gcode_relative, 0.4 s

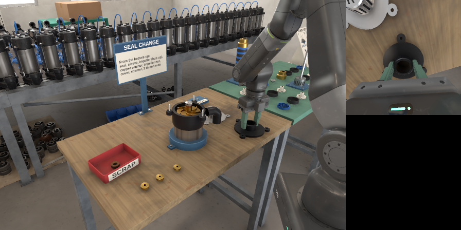R 222 -379 27, 0 0 -100, -84 -54 0, 51. Camera 400 492 534, 13 -86 -49, -99 -15 -1

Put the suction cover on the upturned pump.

G91 G1 X6.3 Y2.1 Z69.5 A-0.1 B0.1 C10.6 S40.6
